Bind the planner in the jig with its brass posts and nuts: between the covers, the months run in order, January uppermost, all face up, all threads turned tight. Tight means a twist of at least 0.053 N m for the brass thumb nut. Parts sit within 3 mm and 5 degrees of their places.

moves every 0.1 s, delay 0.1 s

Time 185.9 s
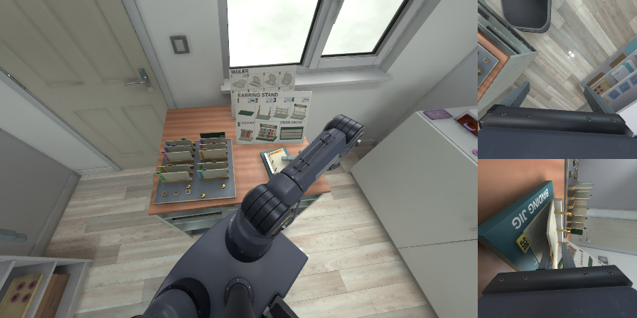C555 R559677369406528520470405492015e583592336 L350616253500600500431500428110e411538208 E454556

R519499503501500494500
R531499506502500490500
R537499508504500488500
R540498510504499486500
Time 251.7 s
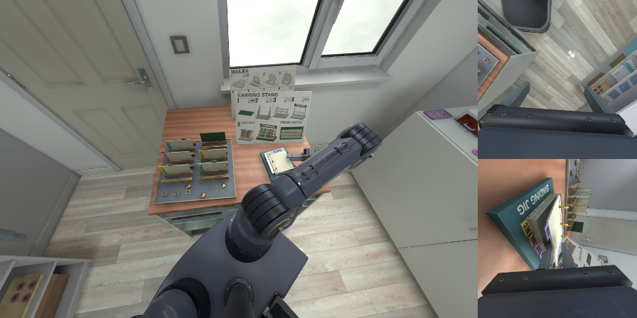C555 R567674371408533520465407491015e590591326 L350616253500600500431500428110e411537208 E454556

R520496508505497487500
R491492506507493490500
R464489505508490492500
R451488504508489493500
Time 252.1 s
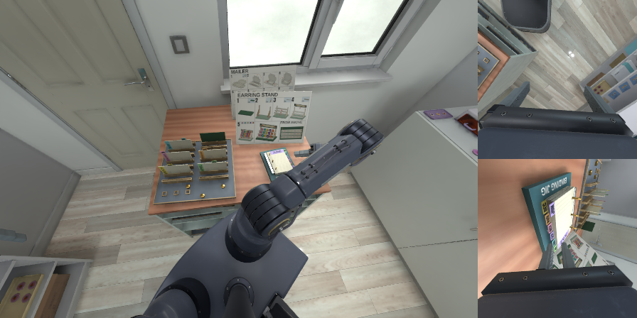C555 R576673374414546520450415484015e588586327 L350616253500600500431500428110e411537208 E454556

R447487503509488494500
R446487503509488494500
R445487503509488494500
R446487502508488494500
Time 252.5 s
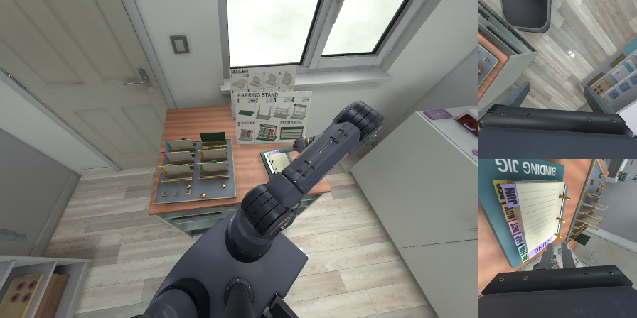C555 R553668376416553511447424463015e579573330 L350616253500600500431500428110e411537208 E454556

R448487503508488494500
R447487503509488494500
R446487503509488494500
R447487503508488494500
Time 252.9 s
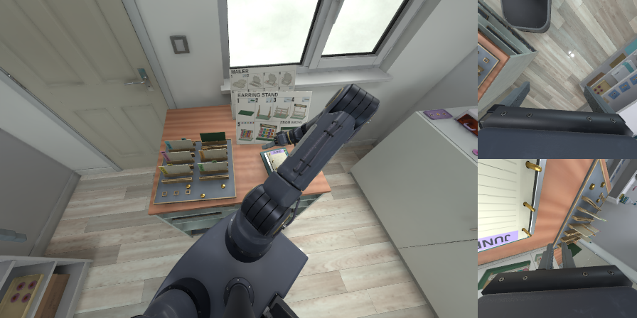C555 R531663378420560504448434445015e570563331 L350616253500600500431500428110e411537208 E454556

R448488504508488494500
R447489504509488494500
R448490503509488494500
R447491503509488494500
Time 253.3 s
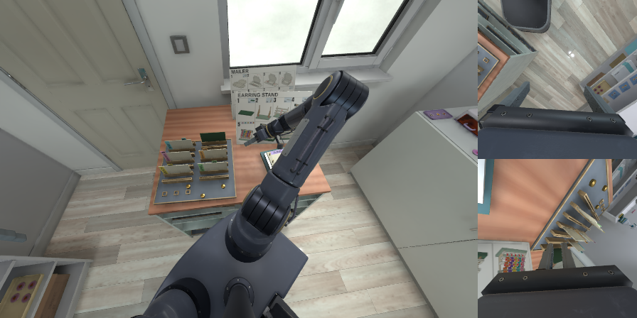C555 R508658380426567498454447429015e561557333 L350616253500600500431500428110e412537208 E454556

R447492504509488494500
R448493504508488494500
R446493504509488494500
R447495505509488494500
